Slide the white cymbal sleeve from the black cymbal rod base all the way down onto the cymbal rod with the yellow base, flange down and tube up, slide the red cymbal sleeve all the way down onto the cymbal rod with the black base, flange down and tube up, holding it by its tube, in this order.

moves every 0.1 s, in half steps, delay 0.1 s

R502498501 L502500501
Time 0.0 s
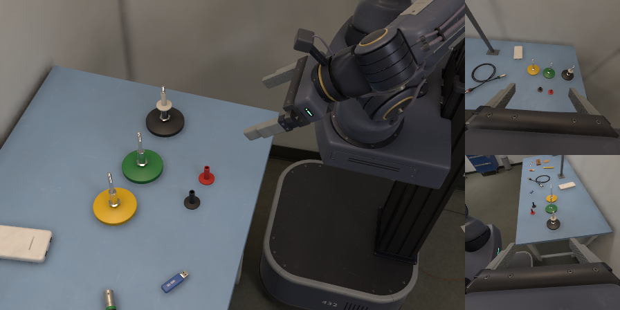C551 R501687535483565426404505526110e583620587 L518672416429567520527499596110e616618456

L500500500
L493500502
L482502505498502501500
L469506507493504502500
L455510511491506502500e471488485
L444512519491508503500e461486484
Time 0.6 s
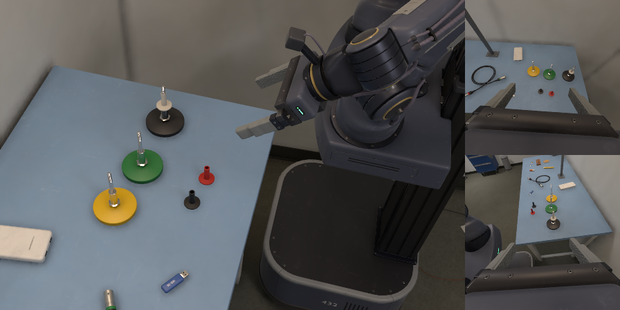C551 R501686535483565426404505526110e583620587 L515673416429567520527500596110e614617454

L432516525491508503500e457486476
L426522532490510505500e453488469
L419526540491512508500e446488465
L414530549491512508500e438490462
L408536562493512508500e432494456
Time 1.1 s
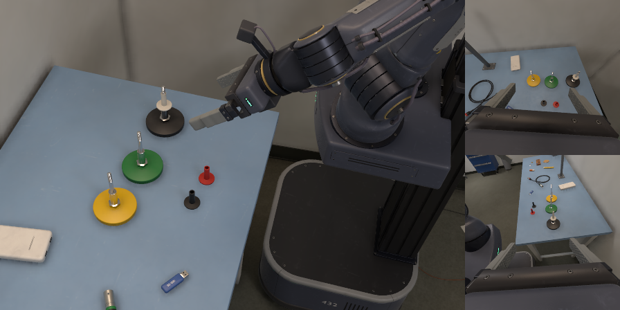C551 R501687535483565426404505526110e583620587 L495678424428567520536511593110e602614447

L409540573495512509500e427498453
L414542583497512510500e423502450
L425542590501510511500e422508447
L432542601503510511500
L444538602505506510500
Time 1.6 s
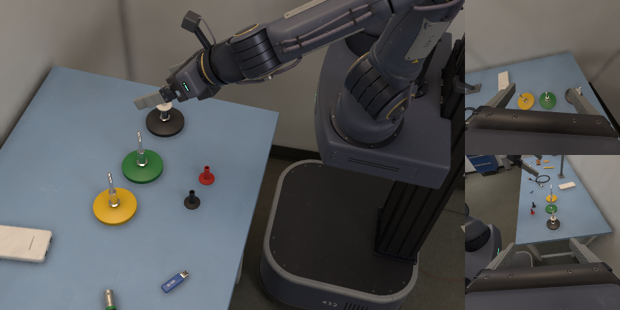C551 R501687535483565426404505526110e583620587 L473688441427563525544517588110e582614434

L453532607508504509500
L464526606510502507500
L476518601511500505500e418552433
L481512584513494504500e420560434
L485512562511488499500e422566441
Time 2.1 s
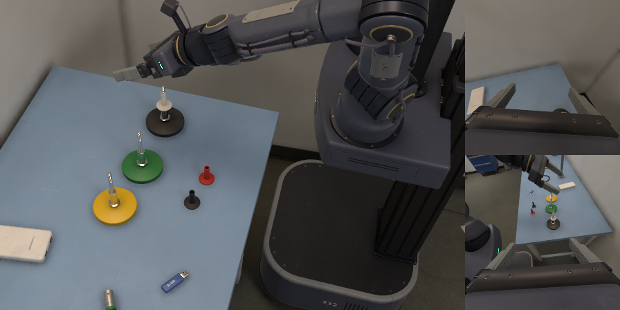C551 R501687535483565426404505526110e583620587 L459698468423556532547515587110e561623419

L488514538508480494500e424570448
L495522517506476487500e431570458
L502530507503476482500e435570466
L510534501501480477500e442570472
L521534500497484476500e448566478
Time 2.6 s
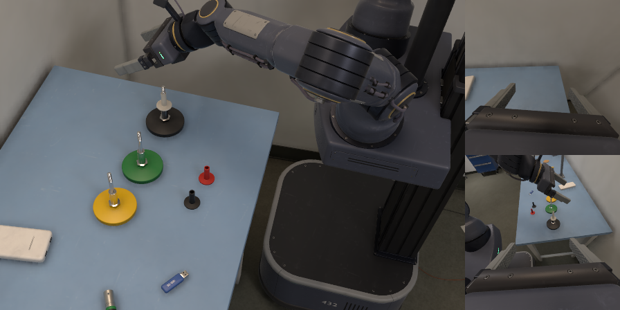C551 R501687535483565426404505526110e583620587 L456704480423560523531504595110e542640406

L527534500495486474500e454564480
L532532499495490474500e458562487
L535530500495492474500e464558489
L535526500497496476500e469552493
L534520500496498478500e474544496
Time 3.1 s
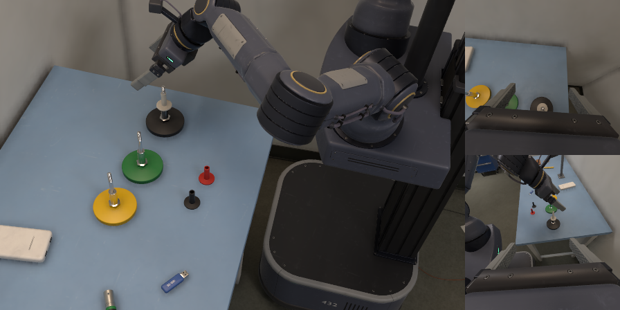C551 R501687535483565426404505526110e584620587 L463713480438577513521501598110e530657401

L530514499498498480500e480538498
L525510501498500485500e483532501
L519508499497500489500e487522500
L513504500498500493500e491512503
hold
